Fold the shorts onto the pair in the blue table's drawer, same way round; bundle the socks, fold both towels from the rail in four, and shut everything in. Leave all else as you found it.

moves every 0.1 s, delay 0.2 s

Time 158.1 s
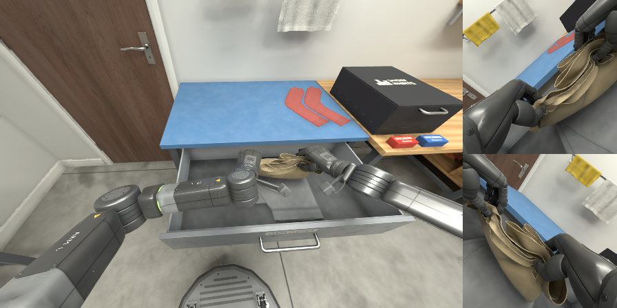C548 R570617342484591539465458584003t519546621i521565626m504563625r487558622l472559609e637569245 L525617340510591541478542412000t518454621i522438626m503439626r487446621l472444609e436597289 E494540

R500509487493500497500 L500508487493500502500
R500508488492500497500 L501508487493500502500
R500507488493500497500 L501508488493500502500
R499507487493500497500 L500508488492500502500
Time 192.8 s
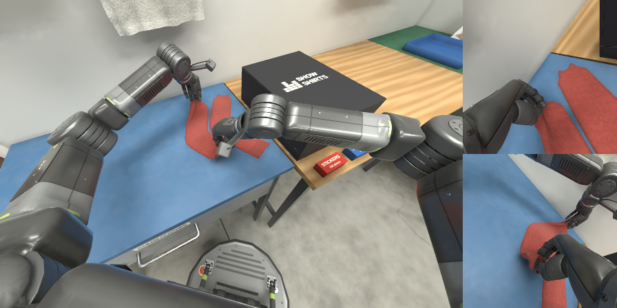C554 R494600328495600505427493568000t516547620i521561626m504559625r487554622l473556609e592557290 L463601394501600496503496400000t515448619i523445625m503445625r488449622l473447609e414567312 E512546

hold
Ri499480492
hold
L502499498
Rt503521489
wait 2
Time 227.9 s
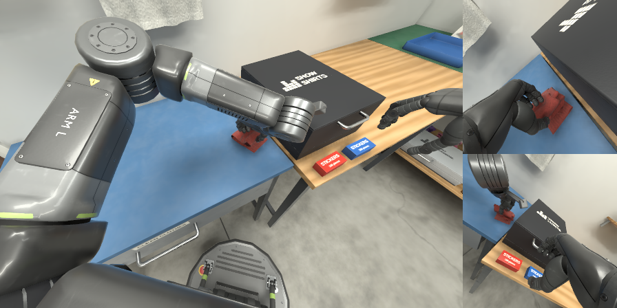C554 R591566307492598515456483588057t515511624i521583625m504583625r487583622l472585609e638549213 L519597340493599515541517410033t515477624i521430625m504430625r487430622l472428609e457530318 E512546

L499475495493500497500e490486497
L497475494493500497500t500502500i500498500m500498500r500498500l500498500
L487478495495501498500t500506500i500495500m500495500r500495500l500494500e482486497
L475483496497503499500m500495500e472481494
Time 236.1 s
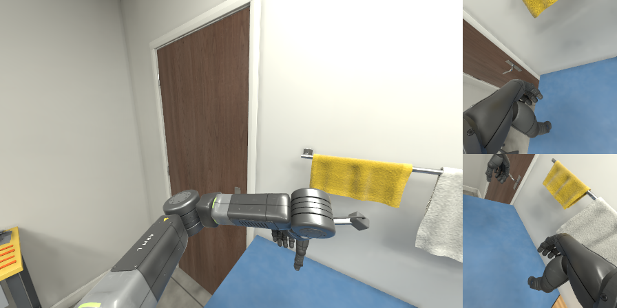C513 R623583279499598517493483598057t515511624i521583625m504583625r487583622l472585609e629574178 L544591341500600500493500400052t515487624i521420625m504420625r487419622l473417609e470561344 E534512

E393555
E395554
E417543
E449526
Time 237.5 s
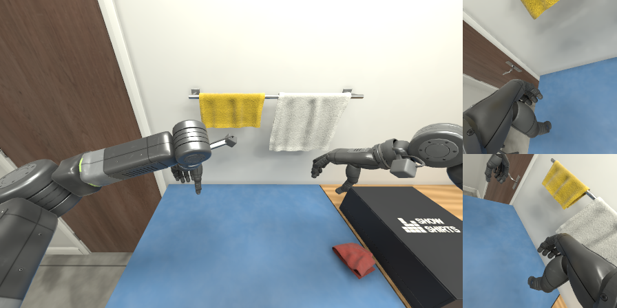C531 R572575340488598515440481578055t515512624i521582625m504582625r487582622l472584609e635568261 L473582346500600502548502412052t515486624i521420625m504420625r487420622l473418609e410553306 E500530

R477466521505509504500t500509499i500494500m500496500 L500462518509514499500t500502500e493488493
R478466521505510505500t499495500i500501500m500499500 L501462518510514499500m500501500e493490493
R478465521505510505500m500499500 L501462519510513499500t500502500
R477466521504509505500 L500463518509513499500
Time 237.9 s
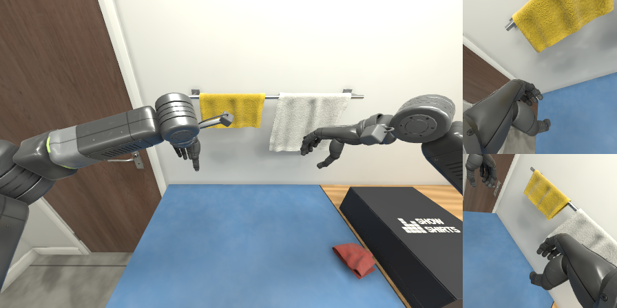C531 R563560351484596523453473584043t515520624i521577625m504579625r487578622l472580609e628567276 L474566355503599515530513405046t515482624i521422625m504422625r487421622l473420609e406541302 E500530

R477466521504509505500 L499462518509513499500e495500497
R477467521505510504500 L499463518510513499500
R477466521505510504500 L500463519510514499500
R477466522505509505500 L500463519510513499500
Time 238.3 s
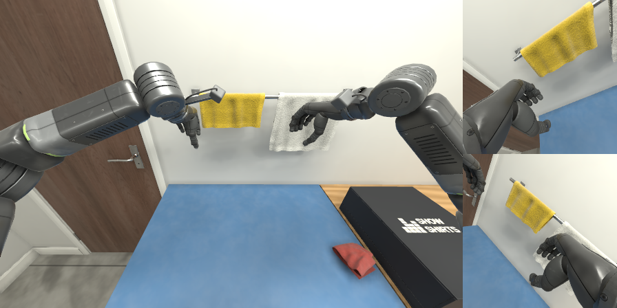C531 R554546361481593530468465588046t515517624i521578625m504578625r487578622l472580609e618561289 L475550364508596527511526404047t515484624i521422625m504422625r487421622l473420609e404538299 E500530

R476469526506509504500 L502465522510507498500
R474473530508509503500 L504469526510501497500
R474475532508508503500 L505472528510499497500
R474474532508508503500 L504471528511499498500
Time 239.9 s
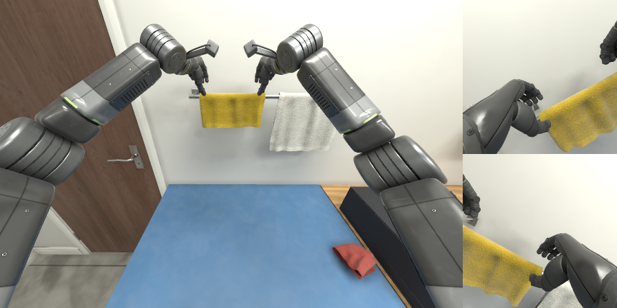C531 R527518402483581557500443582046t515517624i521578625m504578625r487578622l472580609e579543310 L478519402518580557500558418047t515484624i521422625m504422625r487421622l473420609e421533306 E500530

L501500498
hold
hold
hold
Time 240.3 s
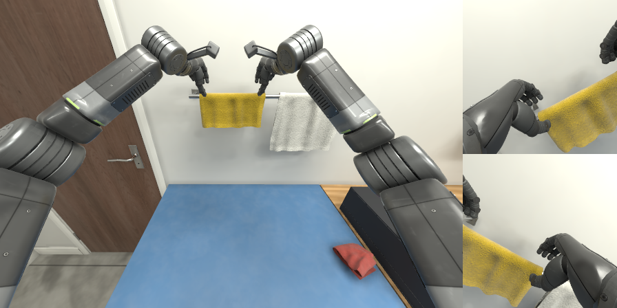C531 R528519402483581556500443582046t515517624i521578625m504578625r487578622l472580609e579543310 L479519402518581556500557418047t515484624i521422625m504422625r487421622l473420609e421534305 E500530

R501506504t501502500i500499500r500499500l500498500 L500505504t500498500i500501500r500502500l500502500
R501512509t501507500i500497500m500498500 L501511508t500493499i500503500m500502500
R501516511t500502500i500499500m500499500e500506501 L501514510t500498500i500501500m500501500l500501500
R501514509t500505500i500497500m500498500r500496500l500497500 L501512510t500495499i500503500m500502500r500504500l500503500
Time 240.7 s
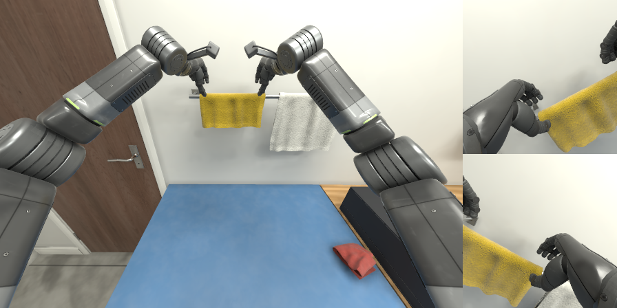C531 R528520403483581557500443582046t515517624i521578625m504578625r487578622l472580609e579544310 L479520403518580557500558418047t515484624i521422625m504422625r487422622l473420609e421534306 E500530

R502510506t500500501i500497500m500497500 L500509507t500499500i500503500m500503500
R500506503t500503500i500498500m500499500 L500505503t500497500i500502500m500501500
R500504502t500499500i500499500m500498500 L500503501t500501500i500501500m500502500
R500504502 L500504501t500499500i500501500m500501500
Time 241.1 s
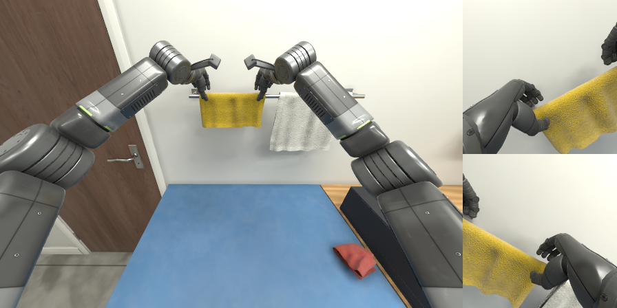C531 R528526407483581556500443582038t515522624i521574625m504575625r487575622l472577609e580546310 L479526407518581556500557418039t515479624i521426625m504425625r487426622l473423609e422537307 E500530

Lt500494500i500504500m500502500
L500500500t500499500i500501500m501500500
R500499498 L500499499t500503500i500499500m500501500
Rt500504500i500495500m500495500r500494500l500496500 Lt500498500i500504500m500505500r500506499l500505500
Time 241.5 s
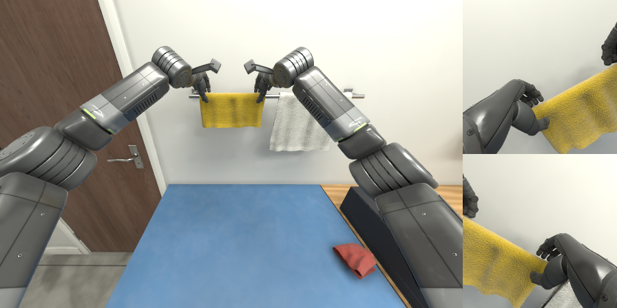C531 R528528408483581556500443582037t515521624i521573625m504573625r487574622l472576609e579547311 L479528408518581556500557418035t515477624i521428625m504427625r487427622l473424609e423538307 E500530

Lt500497500i500504500
Rt500504500i500495500m500495500r500494500l500496500 Li500504500m500505500r500506500l500505500
Rt500504500i500495500m500495500r500494500l500495500 Lt500497500i500504500m500505500r500505500l500505500
Rt500504500i500495500m500495500r500494500l500495500 Li500504500m500505500r500505500l500505500
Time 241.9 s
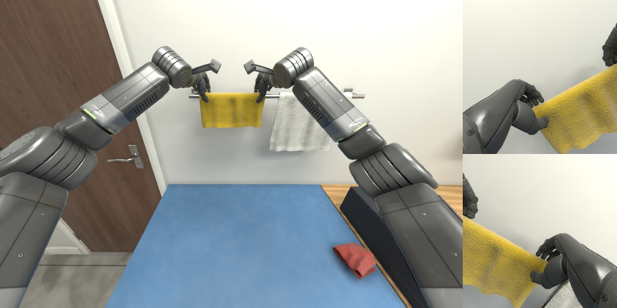C531 R528528408483581556500443582031t515524624i521570625m504570625r487569622l472573609e579547311 L479528408518581556500557418029t515475624i521431625m504431625r487431621l473428609e423538307 E500530

Rt500504500i500495500m500495500r500494499l500495500 Lt500497500i500504500m500505500r500505500l500505500
Rt500504500i500494500m500495500r500493499l500494500 Lt500497500i500505500m500505500r500505500l500505500
Rt500504500i500494500m500494500r500493499l500494500 Lt500497500i500505500m500506499r500506500l500505500
Rt500504500i500493499m500493499r501496499l501494500 Lt500496500i500506500m500507499r501507499l500505500
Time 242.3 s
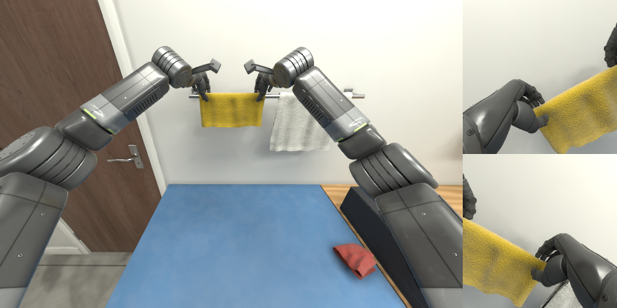C531 R528528408483581557500443582022t515528624i521565626m504565626r487564622l472567609e579547311 L479527408518580557500558418023t515472624i521435625m504435626r487436622l473434609e423538307 E500530

Rt500505500i500491499m500492499r501498499l501494500 Li500507499m500502499r501507499l500505500
Rt500506500i500496499m500497499l500494500 Lt500495500i500508499r501503499l500505500
Rt500504499i500494498m500496498 Lt500494500i500503499l500505500
Rt500510497i500491497m500493497r500497499l500496500 Lt500493500l500505500
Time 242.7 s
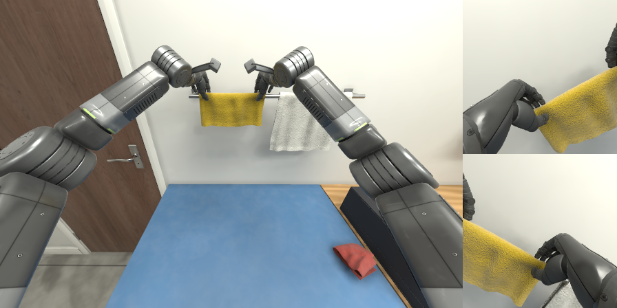C531 R528527408483581557499442582019t515529625i521563627m504563627r487563623l473560610e579547310 L479527408518580557500558418019t515471625i521437626m504436626r487439623l473440609e423538307 E500530

Rt501514496i500488497m500491497 Lt500494498i499508498m500504499l500501500
Rt501515496i499487497 Lt500489497i499511498m500506499r500504498
Rt500511497i499489497m501492497 Lt501486495i499513497m500507498l500499500
Ri499490497
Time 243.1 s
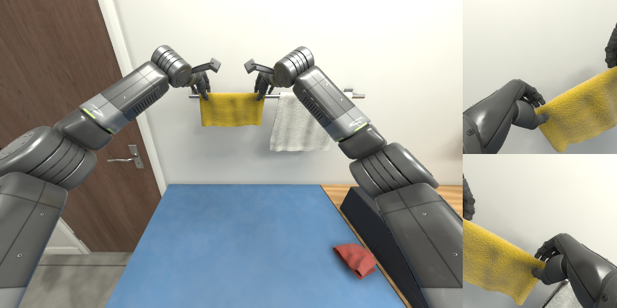C531 R528527408483581557500442582018t515530625i522563627m503564627r487563622l472554610e579547311 L479527408518580557500558418018t515469625i521437627m504436626r487438623l473445609e423538307 E500530

Lt501486496l500501500
hold
hold
Lr501502499
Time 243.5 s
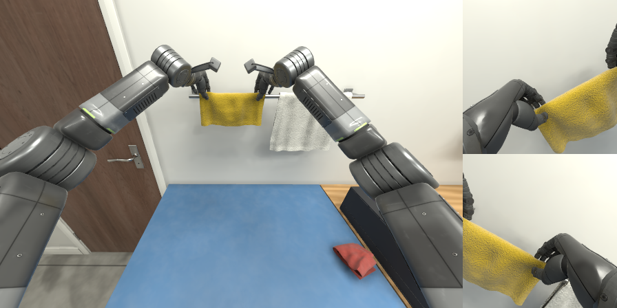C531 R528527408483580557499442582018t515531625i521563627m504563627r487563622l472554610e579547311 L479527408518580557500558418015t515468624i521438627m504437626r487439622l473445609e423538307 E500530

hold
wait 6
R500501498 L500503499
R500500497 L500502499
L500501498
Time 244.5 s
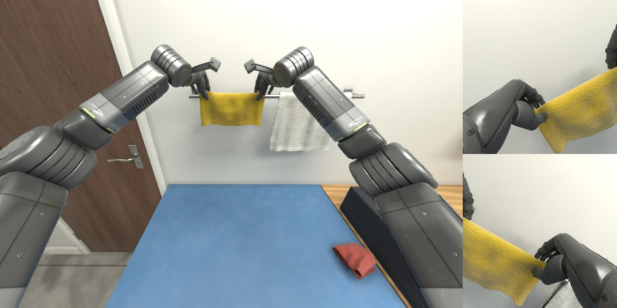C531 R528527408483580557499442582018t515531625i521563627m504563627r487563622l472554610e579547311 L479526408518580557500558419014t515467624i521439627m504437626r488438622l473445609e423538308 E500530

R500499497t501512497i500489497 L500501498
R500499497t501512497 L500502499
R500500497t501512497i499490497m500492497 L500501499i500509497r500501500
R500501498t501511496i499492497
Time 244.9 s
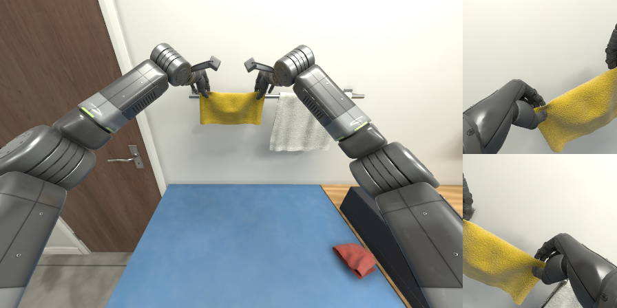C531 R528526408483580557499442582013t515533624i521560626m504563627r487562622l472554610e579547311 L479526408518580557500558418009t516464624i521442626m504438626r488439621l473445609e422537308 E500530

R500501499r500498499 L500500498
R500501498
R500500498 L500499498
R500500498t500508498 L501498497m500505498r500502499
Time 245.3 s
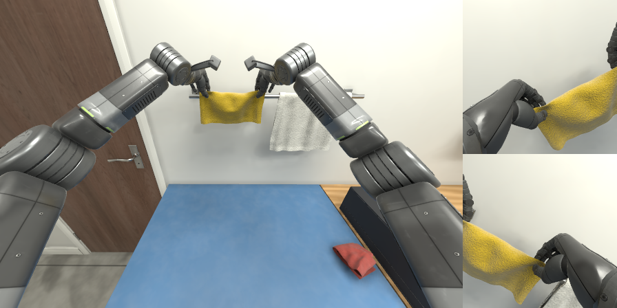C531 R528526407483581557499442582008t516536623i521557625m504562626r487561622l472554610e579546311 L479525407518580557500558418008t516463624i522442626m504438626r488439622l473445609e423537308 E500530

R500500497
R500499497 L500498497
R500499497 L500499497
R500499498 L500498498
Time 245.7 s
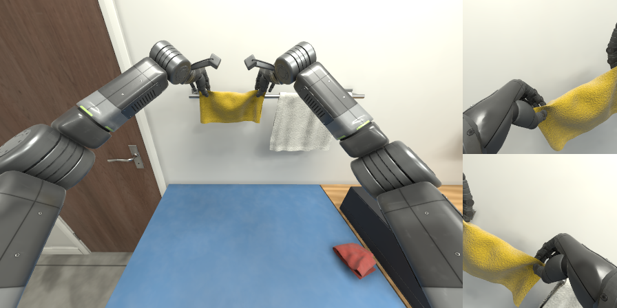C531 R528525407483581557499442582006t516538623i521556625m504561626r487560621l472554610e580546311 L479525407518580557500558418006t516463623i522444626m504441625r488441621l473445609e423537307 E500530

R500498498 L500498498
R500497497 L500496497l500501500
R500495496 L500495495
R501494495 L500494495
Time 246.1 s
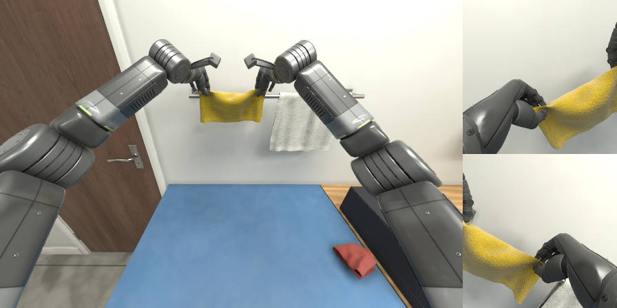C531 R528525406483581557500443582003t516538623i521556625m504557625r487560621l472554610e579546311 L479524406518581556500557418005t516462623i522444626m504442624r488441621l473445609e422537307 E500530

R500494494t500507498 L500494495
R500494494 L500494495
R500494495m500498500 L500494495
Ri500494499
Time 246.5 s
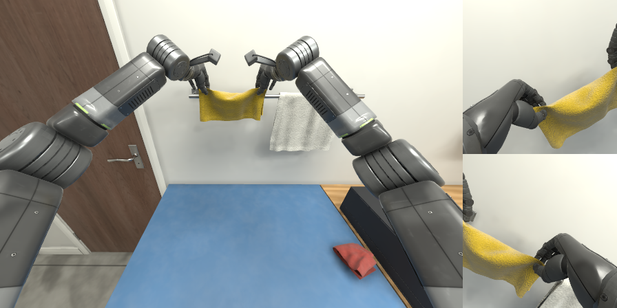C531 R528523405483581556500443582003t516539623i521556625m504556624r487560621l472554610e580545310 L479522405518581556500557418004t516462623i522444626m504442624r488441621l473446609e422536307 E500530

Rl500499499
Rt500508497i500493498m500497499
hold
Ri499493498
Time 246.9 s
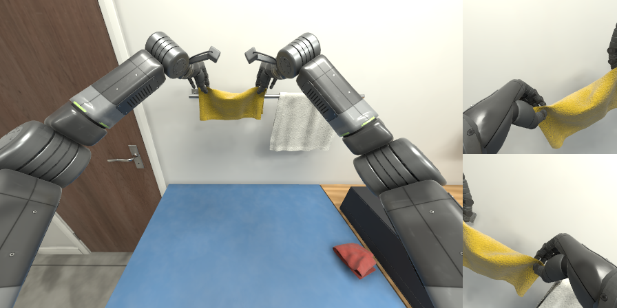C531 R528522404483581556500443582002t516538623i521556625m504556625r487560621l473553609e580544310 L479521404518581556500557418004t516462623i522444626m504442624r488441621l473446609e422535306 E500530

hold
R500498498 L500498497
R500498497t501509497 L500497497
hold
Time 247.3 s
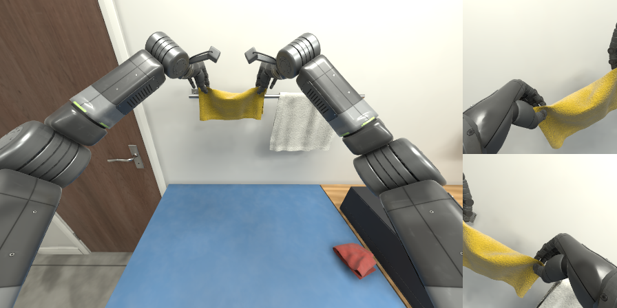C531 R528522404483581556500443582002t515538623i521555626m504555625r487560621l473553609e580544310 L479522404518581556500557418004t516462623i522444626m504442624r488441621l473446609e422535306 E500530

hold
L500499498
hold
hold
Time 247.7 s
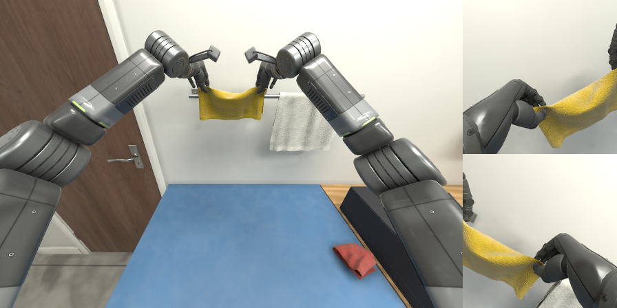C531 R528522404483581556500443582002t515538623i521555626m504555625r487560621l473553609e580544310 L479521404518581556500557418004t516462623i522444626m504442624r488441621l473446609e422535306 E500530

hold
hold
hold
hold
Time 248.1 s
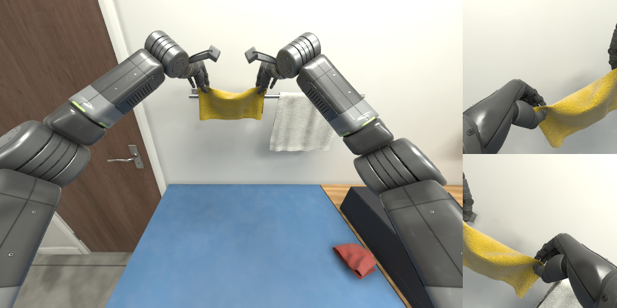C531 R528522404483581556500443582002t515538623i521555626m504555625r487560621l473553609e580544310 L479521404518581556500557418004t516462623i522444626m504442624r488441621l473446609e422535306 E500530

hold
hold
R500487494499500500500t501513496i500492497m500497499 L500488494499500500500t501489496i499509497m501503499e503490498
R500476491498500500500t502523490i499487494m500494497r501498500 L500478490498500500500t502479491i498514494m501505498r500501500
R500470488498500500500t504530485i499482492m501492496r501497499 L500472488498500500500t503472486i498518492m501507497r500502499
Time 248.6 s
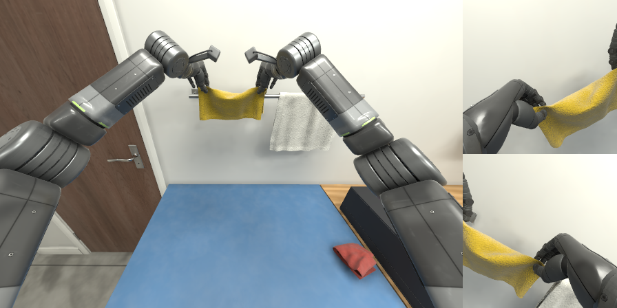C531 R528521404483581556500443582002t515538623i521555626m504555625r487560621l473553609e580544310 L479521403518581556500557418004t516462623i522444626m504442624r488441621l473446609e422535306 E500530

R500472487498500500500t504530485 L500474488498500500500t503471486
R500476486498500500500r500498499 L500477487497500500500i500519492r500502500
R500481485497500500500m500493497 L499481485m500506498r500501500
R501483485 L499483484498500500500t503471486i498520492m500507498l500501500
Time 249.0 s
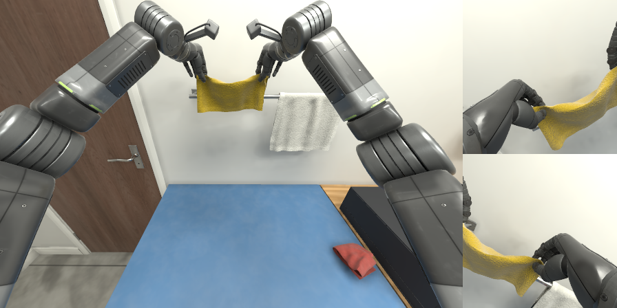C531 R528510399483583554500445584000t518540623i527554625m505553624r488557620l473553609e577537309 L479510399518583554500554416002t515461623i520444626m505444624r488443620l473446609e424528305 E500530

R500483484498500500500t501529485 L499484483498500500500m500508497r500501500l500502500
R500483483498500500500 L500483483497500500500
R501485482497500500500m500493496 L500485482497500500500t504471486m500509497l500502500
R501495479497500500500 L500495479497500501500r500501500
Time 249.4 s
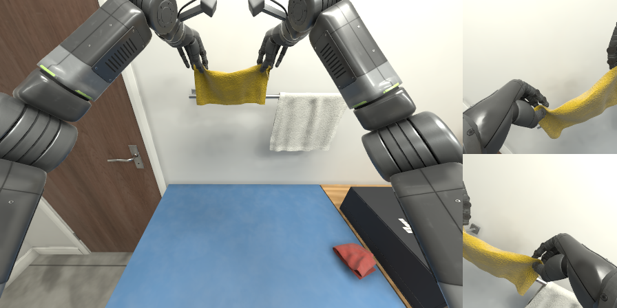C531 R528503393483585551500449586000t519541623i527554625m504552624r488556620l473553609e576531307 L479504393518584551500551414000t515459623i528448625m504444625r488444620l473448609e425524303 E500530

R500507476496500500500m501493497e514504498 L500506476497500501500t504471485m500509496e486500495
R500513475496500500500 L499512475496500500500t504470485i491517493m501510496r500501500l500501500
R500513474496500500500 L500513474496500500500r500501500
R500512474496500500500i492482492 L500513474496500500500i492518492r500501500
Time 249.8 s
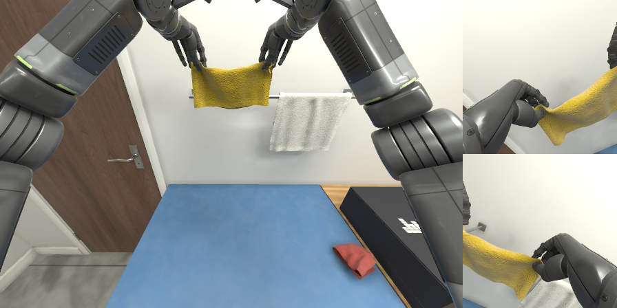C531 R529503384483587547500453588000t519541623i527554625m504552624r488556620l473553609e579530306 L478503384517587547500548412000t515459623i528448625m504444625r488445620l473449609e422522301 E500530

R501511475496500500500 L500511475496500500500i494520491r500501500l500501500
R500507484t501530485 L500506484497500500500r500501500
Ri491484493 Lr500501500
R500499499m500493496 Lm500510495r500501500
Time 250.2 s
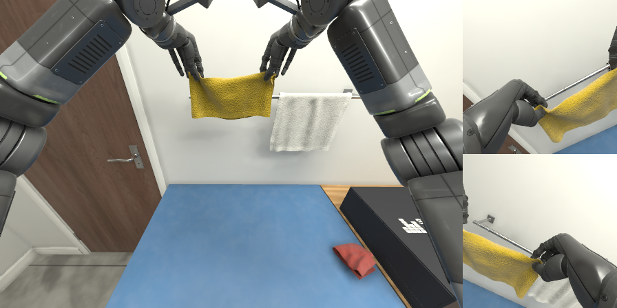C531 R529509374483589542501457590000t519540623i529553625m505552624r488556620l473553609e585533306 L478509374517589542500543410000t513458623i524447626m504444625r488446620l473450609e415524299 E500530

Rm500492496 Lr500501500
Lr500501500
Li495521491r500501500
Rt501531484 Lr500501500
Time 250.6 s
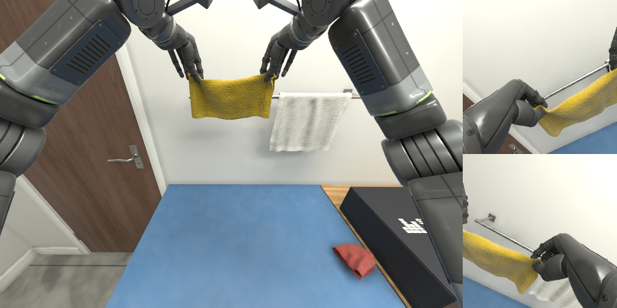C531 R529509374483589542500458591000t519540623i529553625m505552624r488556620l473553609e585534306 L478509374517589541500542409000t513458623i524447626m503444625r488447620l473450609e415524299 E500530

R500498498i490483492 L500499498t507470484i496521490r500502500
Li497522490
R500498499
Lr500502499
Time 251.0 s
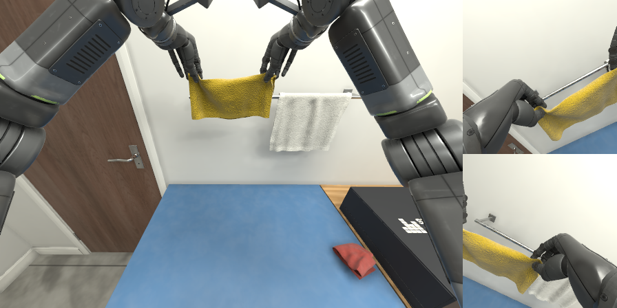C531 R529509374483589542500458591000t519540623i529553625m505552624r488556620l473553609e585534306 L478509373517589542500542409000t511458623i521446627m503444625r488449620l473450609e415524299 E500530

hold
R500499498
hold
hold
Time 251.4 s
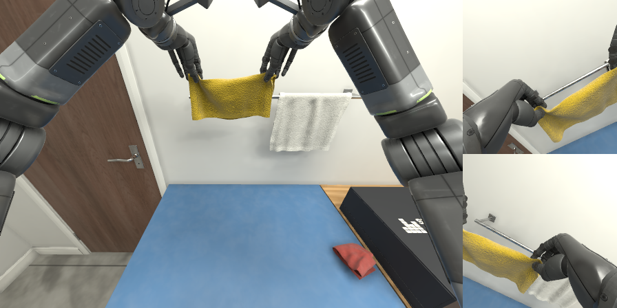C531 R529509374483589542500458591000t519540623i529553625m505552624r488556620l473553609e585534306 L478509373517589541500542409000t512458623i522446627m503444625r488450620l473450609e415524299 E500530

hold
hold
hold
hold
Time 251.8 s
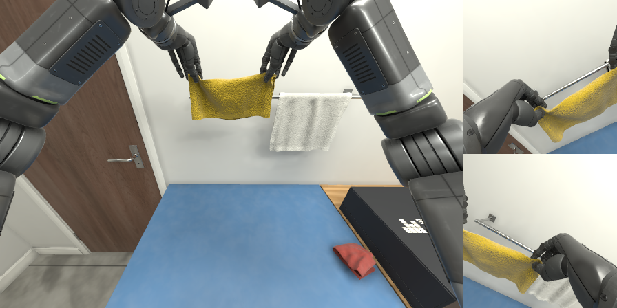C531 R529509374483589542500458591000t519541623i529553625m505552624r488556620l473553609e585534306 L478509373517589541500542409000t512458623i522446627m503444625r488450620l473450609e415524299 E500530

hold
hold
hold
hold
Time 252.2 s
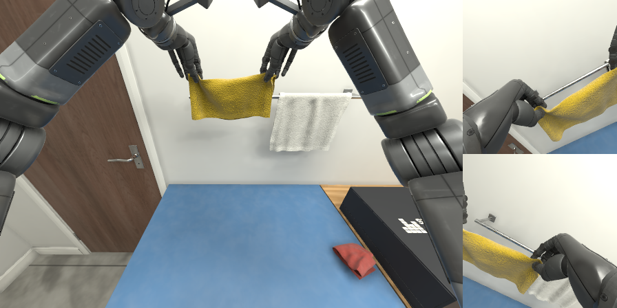C531 R529509374483589542500458591000t519541623i529553625m505552624r488556620l473553609e585534306 L478509373517589541500542409000t512458623i522446627m503444625r488450620l473450609e415524299 E500530

hold
hold
B499498500
B495491500
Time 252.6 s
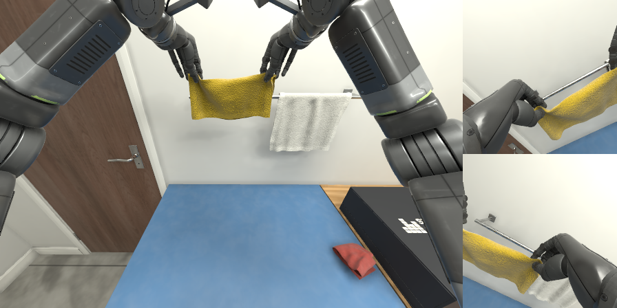C531 R529509374483589542500458591000t519541623i529553625m505552624r488556620l473553609e585534306 L478509373517589542500542409000t512458623i522446627m503444625r488450620l473450609e415524299 E500530

B489480500
B482468499
B477458499
B473451499
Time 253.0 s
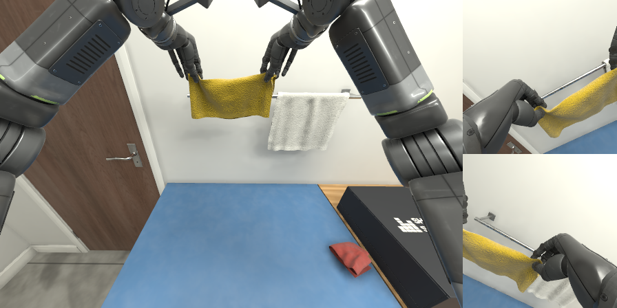C531 R529509373484590541500458591000t519541623i529553625m505552624r488556620l473553609e586534305 L479510373518589541500542409000t512458623i522446627m503444625r488450620l473450609e416524299 E500530

B471447499
B471447499
B473452499
B477459499
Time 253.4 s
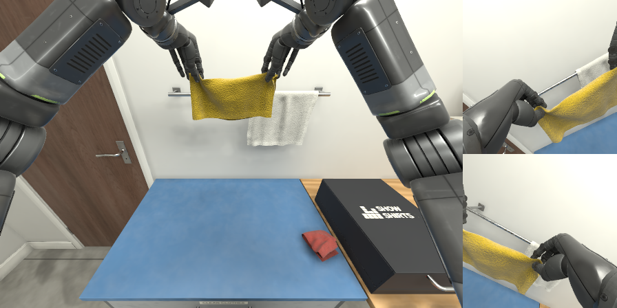C531 R529509373483589542501458591000t519541623i529553625m505552624r488556620l473553609e582534308 L479509373517589542500542409000t512458623i522446627m503444625r488450620l473450609e412524301 E500530

B482467499
B488478500
B495490500
hold
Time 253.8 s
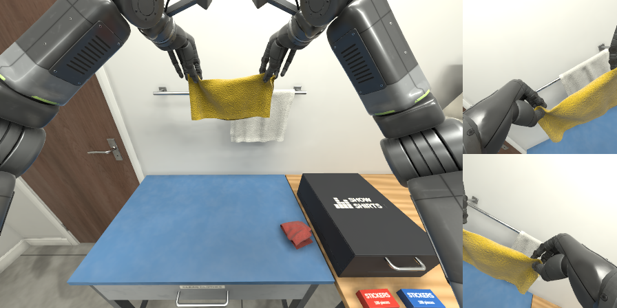C530 R528509374483589542500458591000t519541623i529553625m505552624r488556620l473553609e583534307 L478509374517589542500542409000t512458623i522446627m503444625r488450620l473450609e413524300 E500530

hold
hold
hold
hold
